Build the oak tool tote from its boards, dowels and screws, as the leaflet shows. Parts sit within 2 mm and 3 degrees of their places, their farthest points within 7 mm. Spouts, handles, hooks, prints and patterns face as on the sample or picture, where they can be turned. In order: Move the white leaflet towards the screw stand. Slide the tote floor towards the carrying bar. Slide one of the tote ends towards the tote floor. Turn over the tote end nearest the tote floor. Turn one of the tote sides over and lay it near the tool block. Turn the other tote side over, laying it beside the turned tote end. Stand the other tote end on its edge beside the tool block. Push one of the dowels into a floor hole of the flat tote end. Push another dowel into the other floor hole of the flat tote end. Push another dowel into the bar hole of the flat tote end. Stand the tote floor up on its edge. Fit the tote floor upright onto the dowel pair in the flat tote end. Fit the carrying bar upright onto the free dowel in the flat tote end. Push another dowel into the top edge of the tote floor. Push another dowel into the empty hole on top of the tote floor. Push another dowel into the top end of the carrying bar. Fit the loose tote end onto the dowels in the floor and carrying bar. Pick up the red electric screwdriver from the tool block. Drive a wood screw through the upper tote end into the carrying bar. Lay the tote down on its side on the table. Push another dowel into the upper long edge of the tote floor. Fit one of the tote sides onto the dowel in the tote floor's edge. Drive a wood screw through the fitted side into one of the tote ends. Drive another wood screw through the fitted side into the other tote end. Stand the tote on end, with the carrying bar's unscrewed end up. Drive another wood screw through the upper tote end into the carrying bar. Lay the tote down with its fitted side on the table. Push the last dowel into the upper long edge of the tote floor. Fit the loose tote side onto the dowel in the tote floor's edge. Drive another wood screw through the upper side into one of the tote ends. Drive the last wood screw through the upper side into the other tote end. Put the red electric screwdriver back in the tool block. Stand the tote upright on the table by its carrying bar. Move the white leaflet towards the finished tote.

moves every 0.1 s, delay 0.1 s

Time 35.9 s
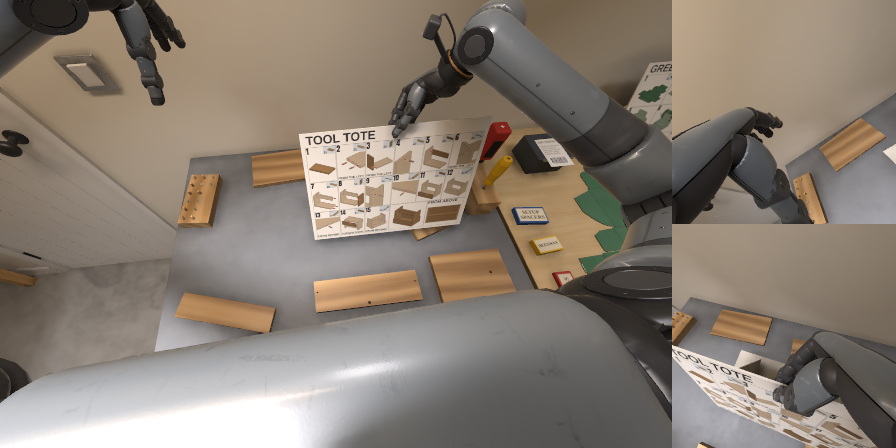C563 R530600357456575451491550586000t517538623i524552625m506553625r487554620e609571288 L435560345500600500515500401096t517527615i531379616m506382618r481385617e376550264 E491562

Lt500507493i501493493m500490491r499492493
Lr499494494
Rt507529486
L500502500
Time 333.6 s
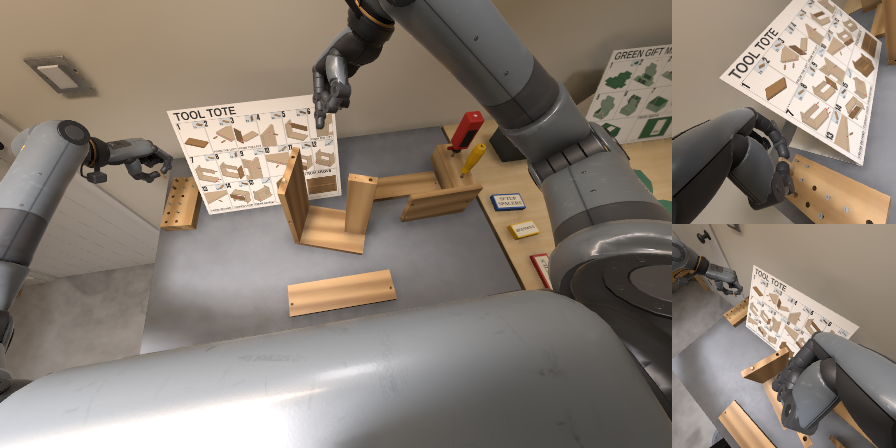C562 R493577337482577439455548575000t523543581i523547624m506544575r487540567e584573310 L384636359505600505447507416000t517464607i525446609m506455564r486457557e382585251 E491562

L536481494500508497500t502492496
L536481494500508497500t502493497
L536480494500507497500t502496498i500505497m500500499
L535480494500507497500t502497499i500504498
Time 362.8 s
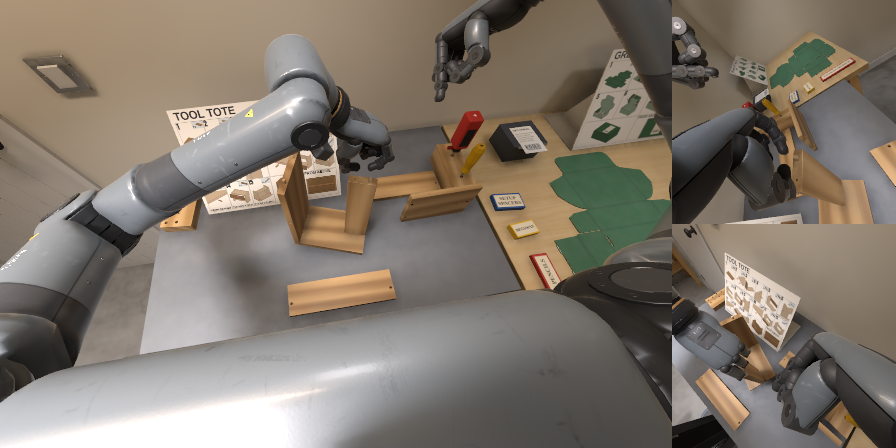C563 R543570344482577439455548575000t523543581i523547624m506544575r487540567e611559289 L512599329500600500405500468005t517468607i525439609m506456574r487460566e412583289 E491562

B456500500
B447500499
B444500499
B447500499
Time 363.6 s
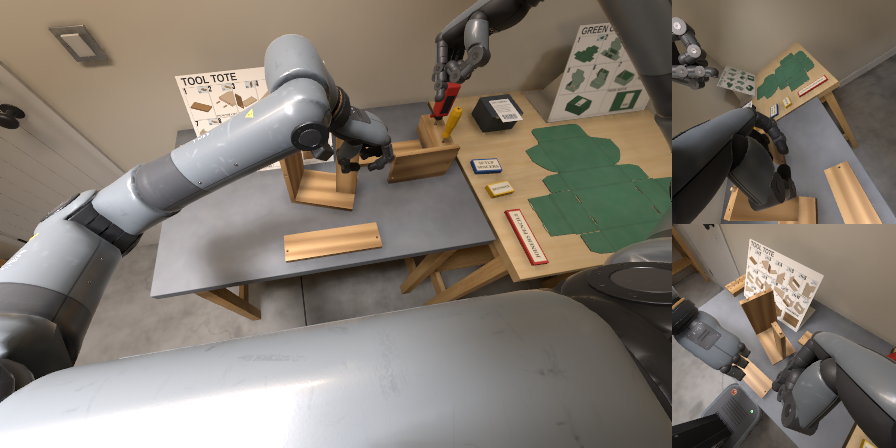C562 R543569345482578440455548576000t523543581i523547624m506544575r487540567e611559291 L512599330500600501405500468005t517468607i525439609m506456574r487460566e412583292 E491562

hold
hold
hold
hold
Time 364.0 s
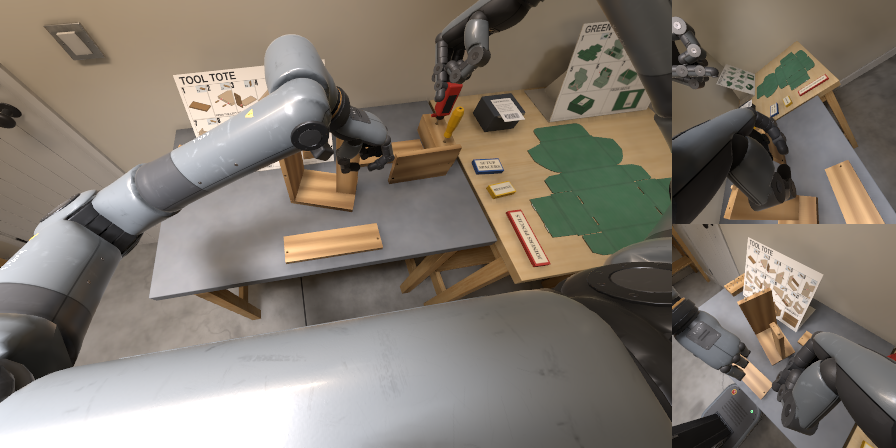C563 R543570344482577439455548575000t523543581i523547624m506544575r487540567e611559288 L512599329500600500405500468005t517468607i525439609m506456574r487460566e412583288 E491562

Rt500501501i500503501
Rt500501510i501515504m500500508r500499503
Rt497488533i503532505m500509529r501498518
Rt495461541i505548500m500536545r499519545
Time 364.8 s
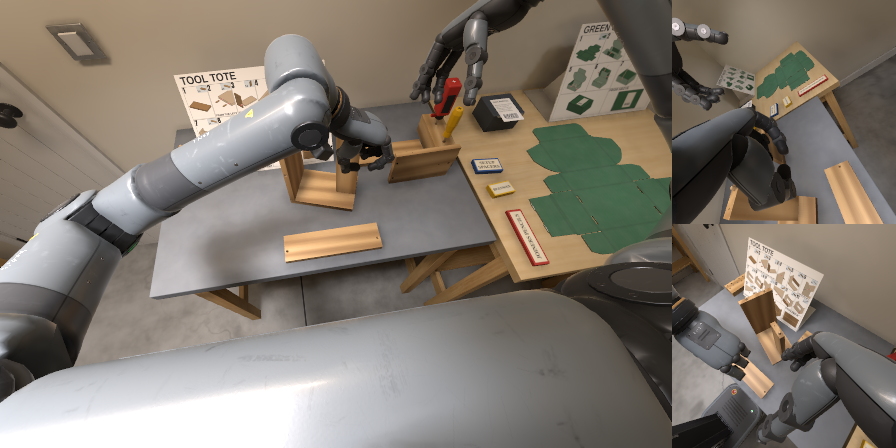C562 R543570345482578440455548575092t517492623i529603624m506598625r483595623e611559289 L512599329500600500405500468005t517468607i525439609m506456574r487460566e412583289 E491562

Rr499507499
R500501501t500507501i500499500m500497500r500500499
R503510506503501499500t500514502i500495500m500488500r501494500
R507521512506502497500t500516501i499491500m500488500r501489500
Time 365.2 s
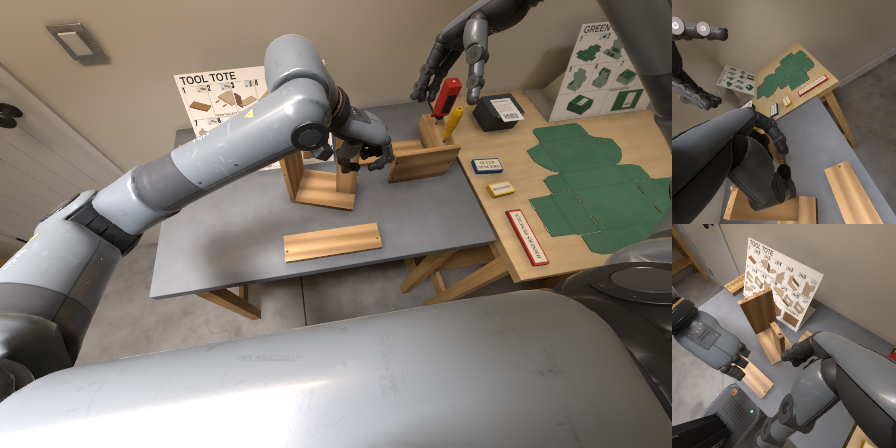C563 R543570345482578440455548576092t517492623i528599626m506603625r482604621e611559289 L512599329500600500405500468005t517468607i525439609m506456574r487460566e412583289 E491562

R511531517509503496500t499513500i499493499m500488500r501489500
R513537521511504495500t499511500m500488500r501489500
R513541523512505495500t500508500i500495499m500488500r501489500
R513541524512504495500t500508500i499491499m500489500r501489500
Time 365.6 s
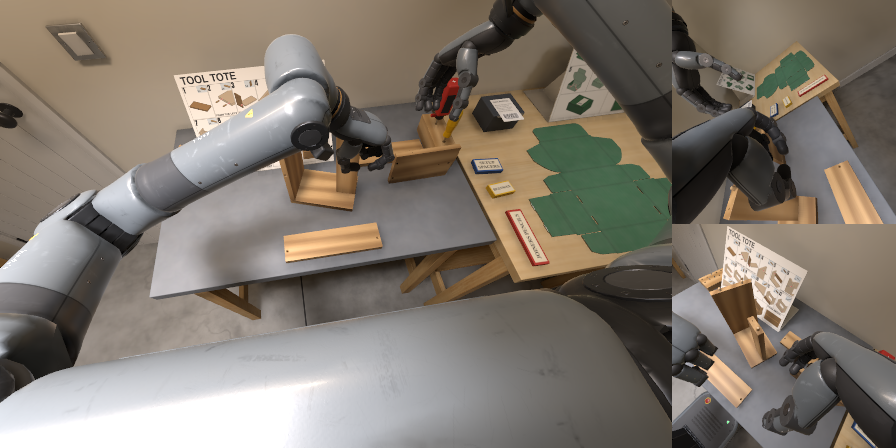C562 R548584354484586452462540584062t517509624i527590625m506586625r484590621e613562286 L512599329500600500405500468005t517468607i525439609m506456574r487460566e412583289 E491562

R513541524513504495500i499490500m500495500r501489500
R513541523513505494500i500495500m500496500r500495500
R513542523513505494500t500502500i500495500r500497500
R513542524512504495500t500505499m500497499
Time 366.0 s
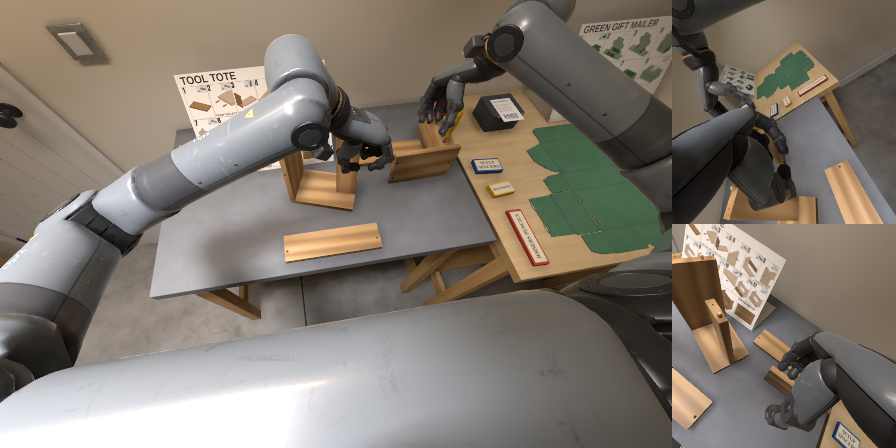C562 R553602364489594469471527592047t517515624i527580625m506578625r485579621e614567282 L512599329500600500405500468005t517468607i525439609m506456574r487460566e412583289 E491562

R513542524512504495500t500499500i500498500m500499500
R513542524513504495500t500505500i500496500m500498500r500499500
R512542523513504495500t500499500i500499500m500501500
R512540521512504495500t500499500m500501500
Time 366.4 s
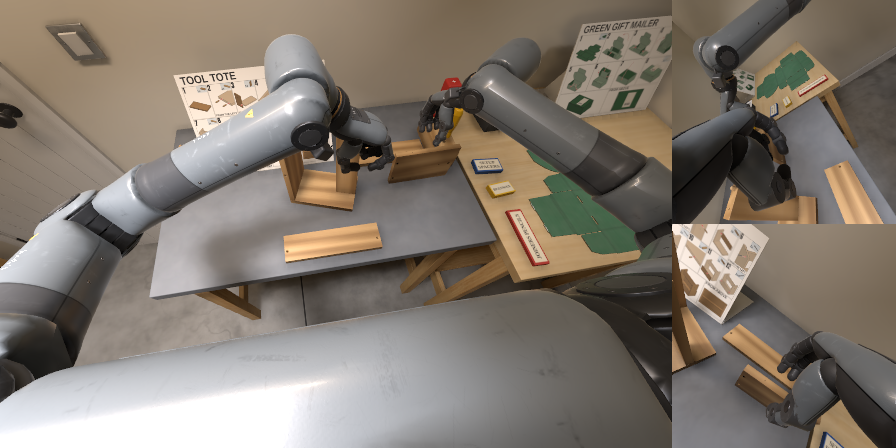C563 R559620375495599487477512597041t517518623i526576625m506576624r485578621e612574279 L512599329500600500405500468005t517468607i525439609m506456574r487460566e412583289 E491562

R510533518510504496500
R507525514508503497500i500501500
R503514508
R501505502502501499500
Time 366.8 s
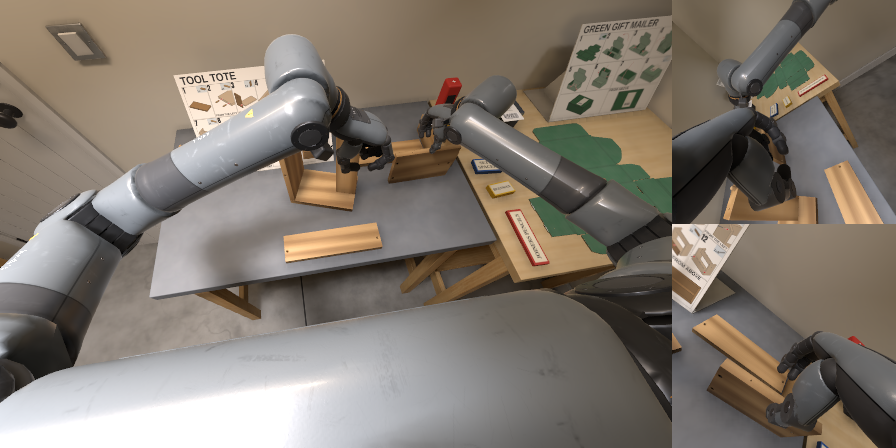C563 R563633383500600499482501598044t517517623i526577625m506577624r485577621e609582278 L512599329500600500405500468005t517468607i525439609m506456574r487460566e412583289 E491562

hold
hold
R502511499
R504522499500499501500
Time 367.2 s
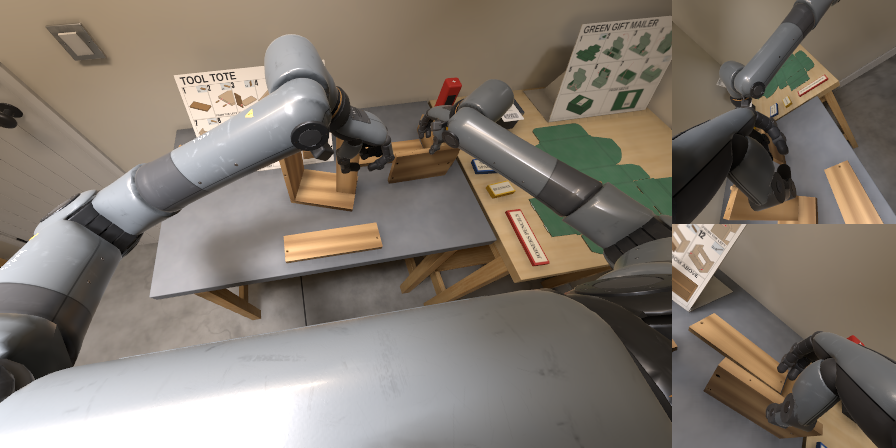C562 R564633383500600500483500599044t517517623i526577625m506577624r485577621e609583278 L512599329500600500405500468005t517468607i525439609m506456574r487460566e412583289 E491562

R504526499
R503522500
R501520499
R500516499
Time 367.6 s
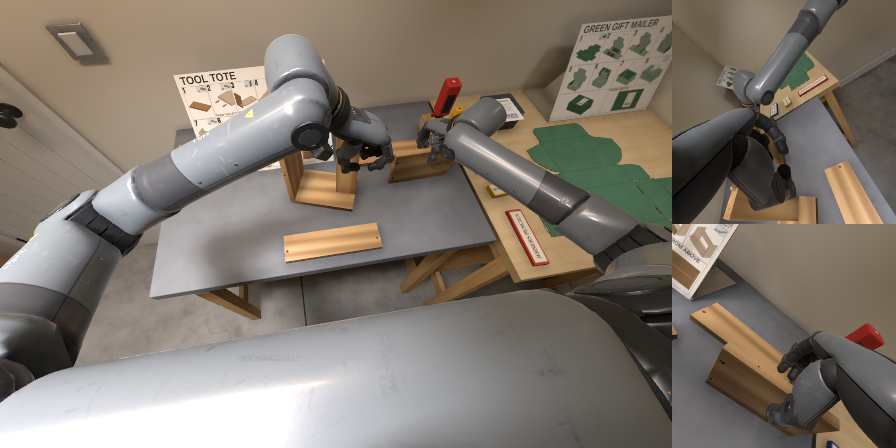C563 R565644383499600500482500598044t517517623i526577625m506577624r485577621e607586277 L512599329500600500405500468005t517468607i525439609m506456574r487460566e412583289 E491562

R500509500
R500503500
hold
hold
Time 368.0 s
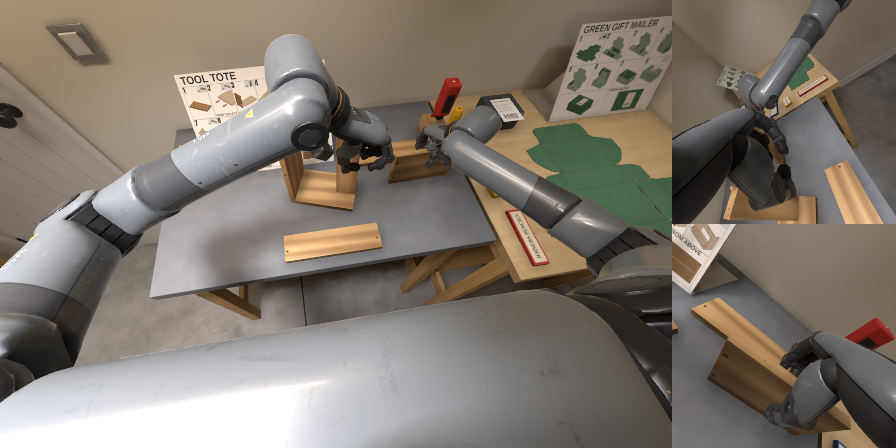C563 R565647383499600500482500598044t517517623i526577625m506577624r485577621e606588277 L512599329500600500405500468005t517468607i525439609m506456574r487460566e412583289 E491562

Rt500503500i500497500m500497500r500497500
Rt500505500i499495500m500495500r500494500
Ri499495500
Rt500504500i499494500m500495500r501494500
Rt500504500i499494500m500495500r501494500
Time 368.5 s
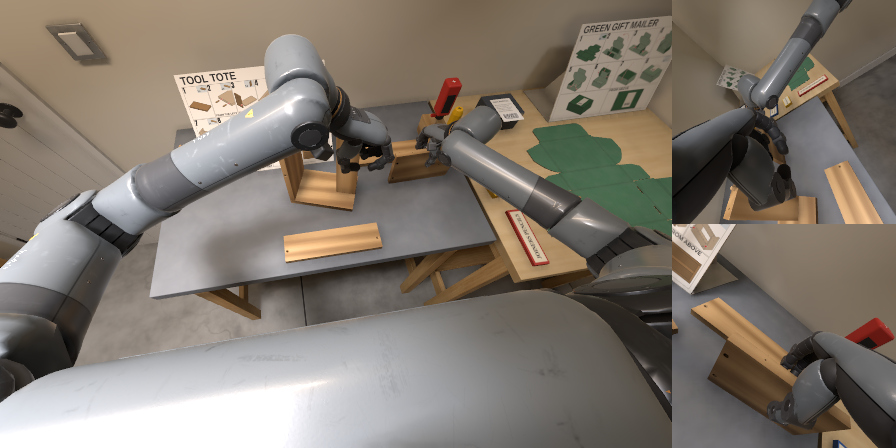C562 R565647383499600500482500598036t517521623i526573625m506573624r485572621e606588276 L512599329500600500405500468005t517468607i525439609m506456574r487460566e412583289 E491562

Ri499494500m500495500r501494500
Rt500504500i499494500m500495500r501494500
Rt500504500i499494500m500495500r501494500
Rt500504500i499494500m500495500r501494500
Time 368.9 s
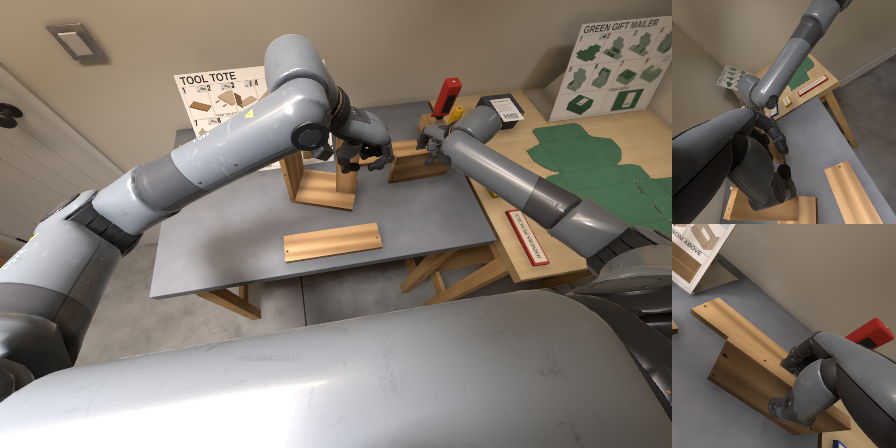C562 R565647383499600500482500598025t517525623i525565625m506567624r486565621e606588276 L512599329500600500405500468005t517468607i525439609m506456574r487460566e412583289 E491562

Rt500504500i499494500m500495500r501494500
Rt500504500i499493499m500495500r501494499
Rt500505500i499493499m500495500r501494499
Rt500500499i500499500m500495500r500499499
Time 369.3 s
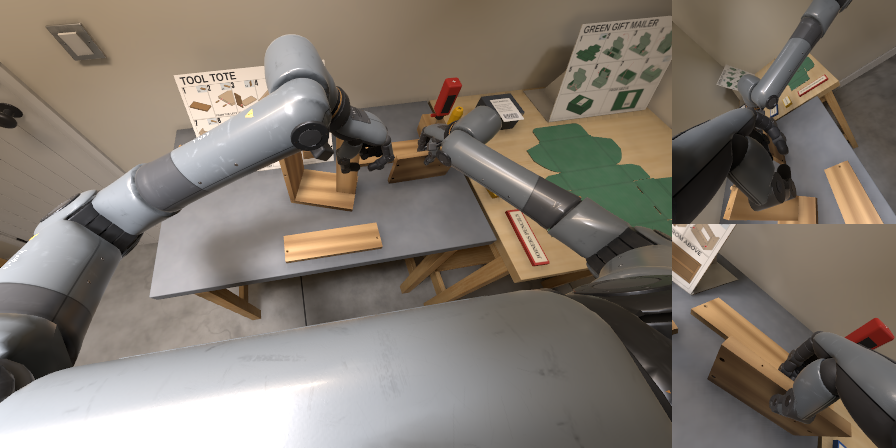C562 R565647383499600500482500598015t517528624i524558625m506560625r486558621e606588276 L512599329500600500405500468005t517468607i525439609m506456574r487460566e412583289 E491562

Rm500495500
Rt500504499i500498499m500500499r500499500
Rt502521495i499488496m500497498r500498499
Rt504536486i498480491m500492495r500496499
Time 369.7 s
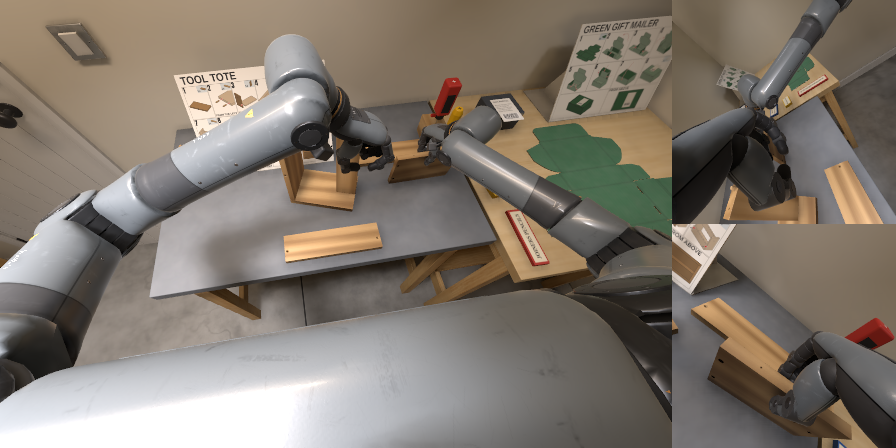C562 R565647383499600500482500598014t516526623i524557625m506557625r487557621e606588276 L512599329500600500405500468005t517468607i525439609m506456574r487460566e412583289 E491562

Rt506545478i498474487m500487494r501493497
Rt506543478
hold
Rt507542478
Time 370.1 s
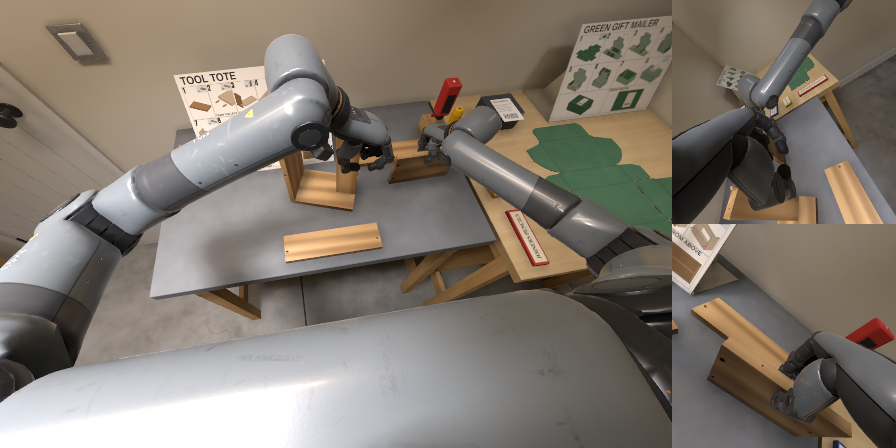C563 R565647383499600500482499598009t516531623i524556625m506557624r487557621e606588276 L512599329500600500405500468005t517468607i525439609m506456574r487460566e412583289 E491562

Ri498473486m500487493
hold
R499499498
R499497490500501500500
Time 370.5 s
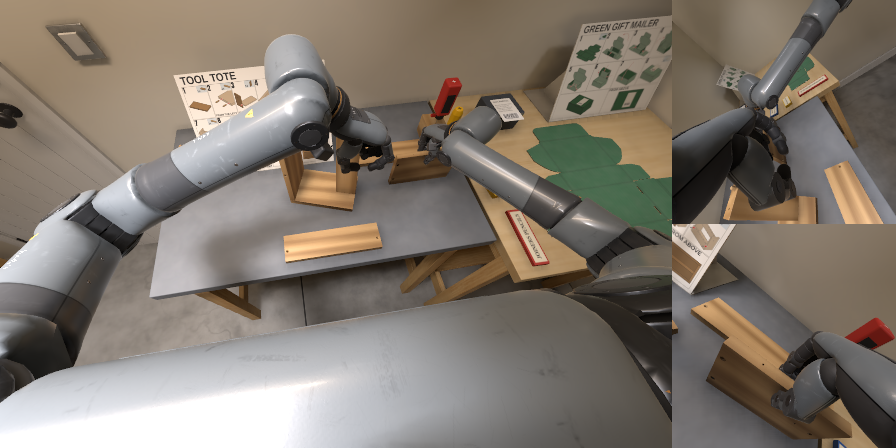C563 R565647383499600500482500598009t516531623i524557625m506557624r487557621e606588276 L512599329500600500405500468005t517468607i525439609m506456574r487460566e412583289 E491562

R499493482
R500482485501501500500
R500472492
R500470497e509485501
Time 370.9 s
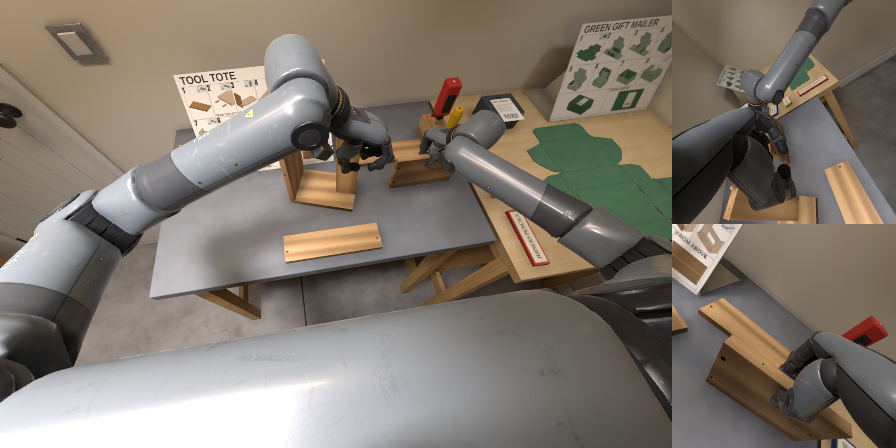C563 R565645377499600501483499599009t516531623i524557625m506557624r487556621e609587272 L512599329500600500405500468005t517468607i525439609m506456574r487460566e412583289 E491562

R499476499e507486502
R499486501
hold
hold
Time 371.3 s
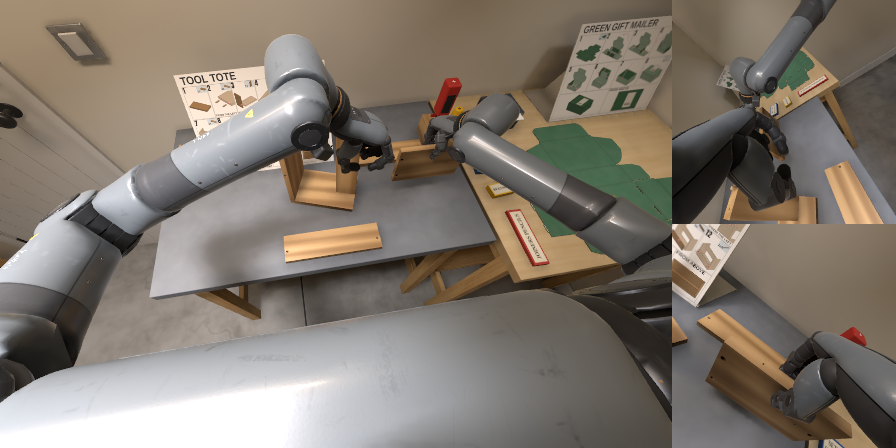C563 R565635377499600501483499599009t516531623i524557625m506557624r487556621e612582272 L512599329500600500405500468005t517468607i525439609m506456574r487460566e412583289 E491562

hold
R494485497503501500500 L500485499
R487469496507501500500 L500468499
R482457494511502499500 L500455498
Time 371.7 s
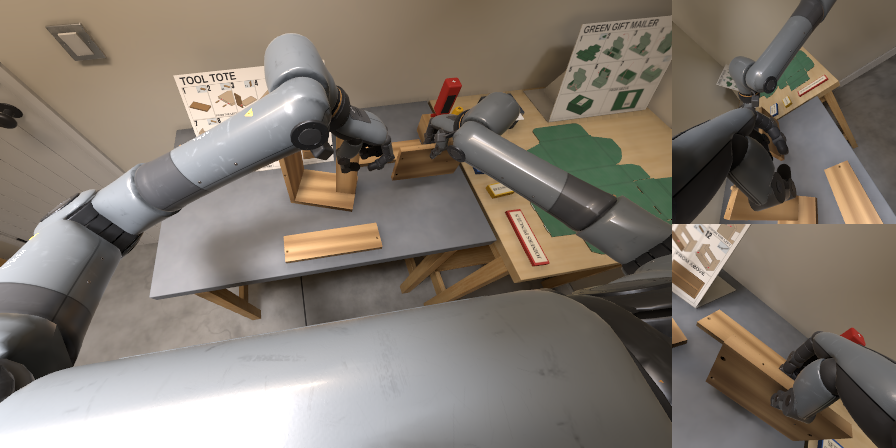C563 R564633376499600502484498599009t516531623i524557625m506557624r487556621e612582271 L512597329500600500405500468005t517468607i525439609m506456574r487460566e412582290 E491562

R479452492512502499500 L500449498
R477449492512502500500 L500445498
R477449493512502500500 L501445498
R476450494513502500500 L501447499
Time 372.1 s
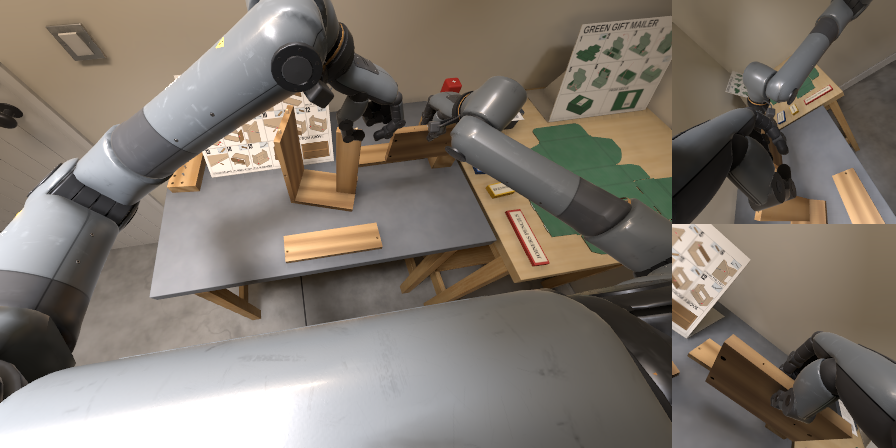C562 R556614375500598519487481597009t516531623i524557625m506557624r487556621e614581269 L512576329500600501405500468005t517468607i525439609m506456574r487460566e416572296 E491562

R475452493515502500500e497502506 L500449499
R471461492516502500500 L500457499
R468473490518503499500 L500468498
R466485490519503499500 L500483499
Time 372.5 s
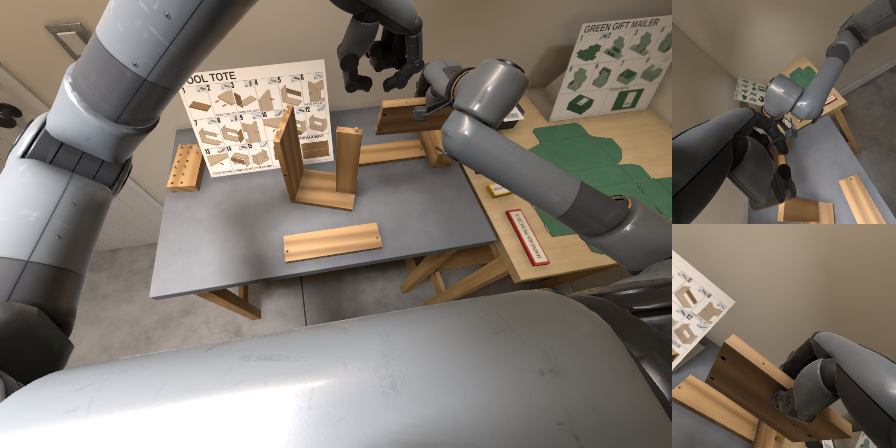C563 R545594372501592540490461591009t517531623i524557625m506557624r487556621e612583271 L512555329499600501405500468005t517468607i525439609m506456574r487460566e420560301 E491562

R466496490519503499500
R465500491519503500500 L499500500
R466501491519503500500e477524501
R466501490520502499500e477521502
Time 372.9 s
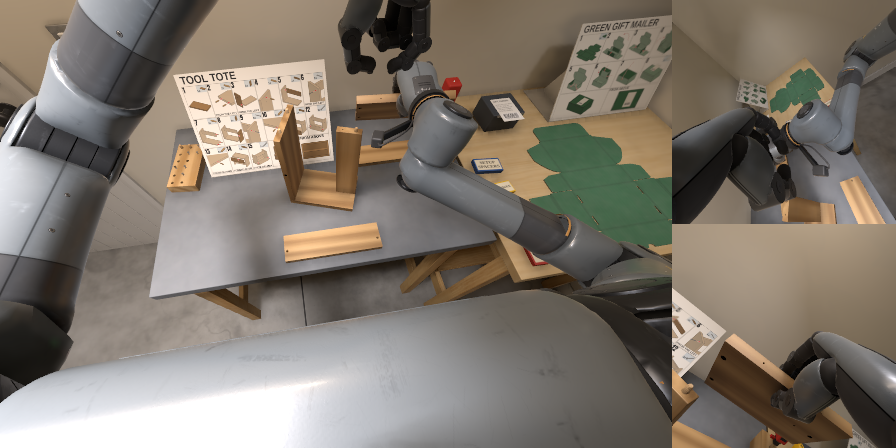C563 R531590369505577563494437578009t517531623i524557625m506557624r487556621e603594273 L512551328499600501405499468005t517468607i525439609m506456574r487460566e421557302 E491562

R466502490520502499500e476520503
R466502490520503499500t506541479r501492497e475519505
R466502491520503499500e474515507
R466505491519503500500e474513509
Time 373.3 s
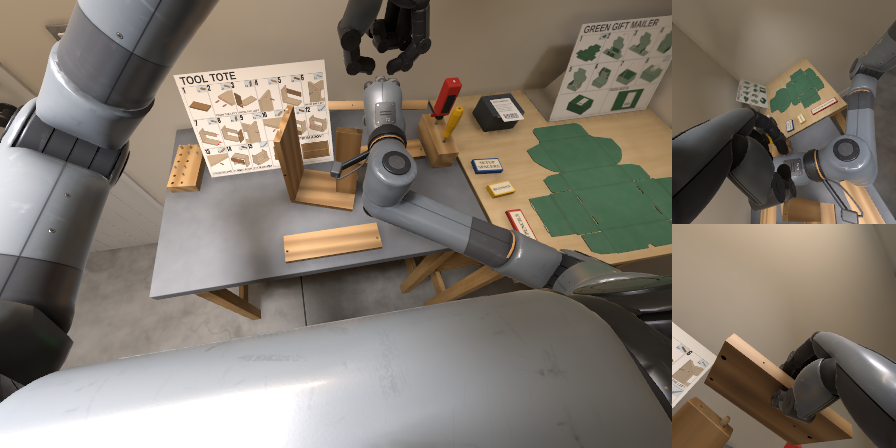C563 R516590366509556582496418557009t517531623i524557625m506557624r487556621e593603274 L512551328499600501405499468005t517468607i525439609m506456574r487460566e421558302 E491562

R466507491519502500500
R467511492519502499500
R467515492519503499500
R467517492519503499500
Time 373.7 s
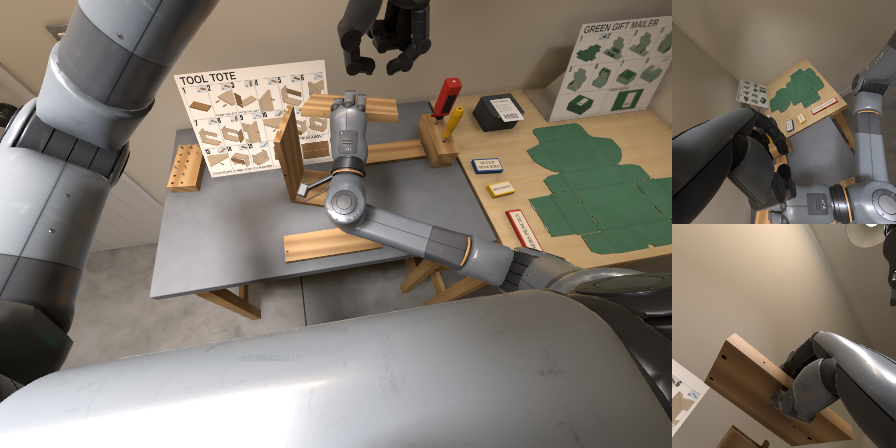C563 R502593363513531594498405532009t517531623i524557625m506557624r487556621e581609278 L512551328499600501405499468005t517468607i525439609m506456574r487460566e421558302 E491562

R468517492518502499500
R474514494515502500500
R480511496511502500500
R490505498506501500500
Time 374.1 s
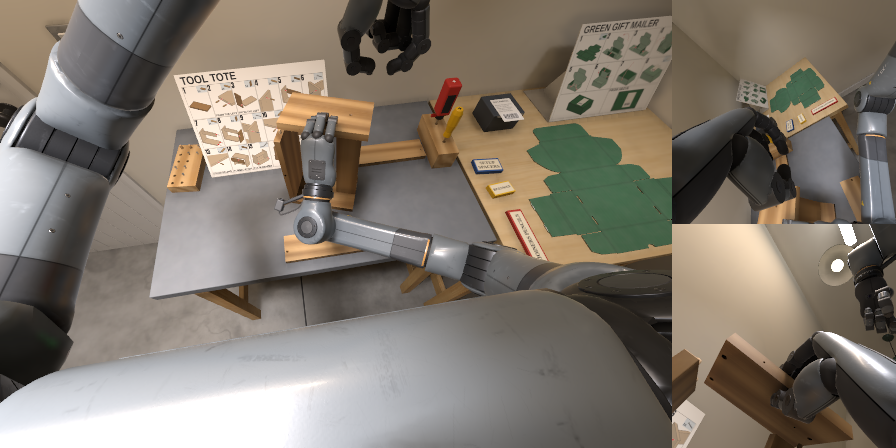C563 R489599360517506598498400506009t517531623i524557625m506557624r487556621e566612283 L512551328499600501405499468005t517468607i525439609m506456574r487460566e421558302 E491562

hold
hold
R501499499
hold
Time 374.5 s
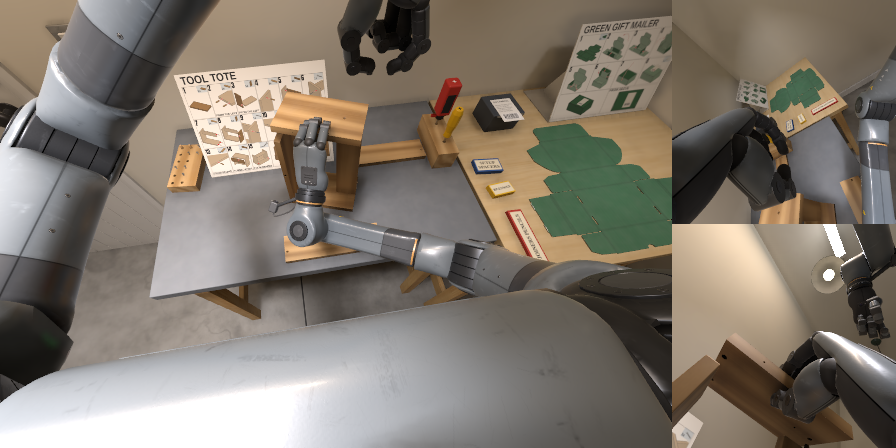C563 R486601360518501598498400501009t517531623i524557625m506557624r487556621e562612284 L512551328499600501405500468005t517468607i525439609m506456574r487460566e421558302 E491562

hold
L499499500
R500499499501500499500 L499499500
R500498499
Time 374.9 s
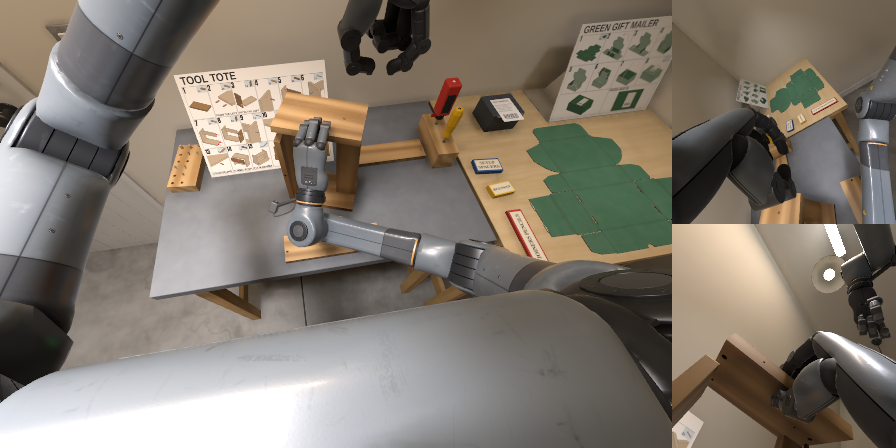C563 R486601360518501598498400501009t517531623i524557625m506557624r487556621e562612284 L512551329499600500405500468005t517468607i525439609m506456574r487460566e421558302 E491562

hold
hold
hold
R499502499502499499500
